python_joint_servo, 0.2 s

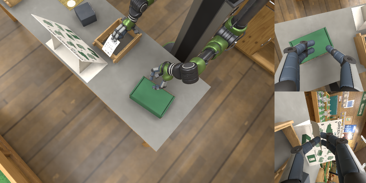R joints -3 -19 110 1 -62 -2, 525 -188 205, 93 9 -34, 34 3 94, 0, tips 0 -8 144, 12 6 146, -12 6 147. L joints 7 -1 110 49 -95 73, 529 166 244, 44 -13 -89, -20 -98 4, 29, tips 0 24 146, 12 -23 146, -12 -23 147. Torso joints 801. Base. Camera 835 339 1167, -21 -19 -96, -78 62 5
right.servo_j([-0.057, -0.324, 1.928, 0.024, -1.081, -0.042])
right.gripper.move(0.000)
right.move_thumb(0.000, -0.008, 0.144)
right.move_index(0.012, 0.006, 0.146)
right.move_middle(-0.012, 0.006, 0.147)
left.servo_j([0.118, -0.020, 1.915, 0.849, -1.665, 1.276])
left.gripper.move(0.029)
left.move_thumb(0.000, 0.024, 0.146)
left.move_index(0.012, -0.023, 0.146)
left.move_middle(-0.012, -0.023, 0.147)
torso.move(0.801)
base.move(0.000, 0.000, 0.000)

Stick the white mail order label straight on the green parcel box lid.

right.servo_j([-0.365, -0.297, 1.890, -0.132, -1.050, 0.252])
right.move_thumb(0.000, -0.003, 0.142)
right.move_index(0.012, 0.001, 0.145)
right.move_middle(-0.012, 0.001, 0.144)
left.servo_j([0.366, 0.131, 1.539, 1.105, -1.670, 1.382])
left.gripper.move(0.030)
left.move_index(0.012, -0.023, 0.147)
left.move_middle(-0.012, -0.023, 0.146)
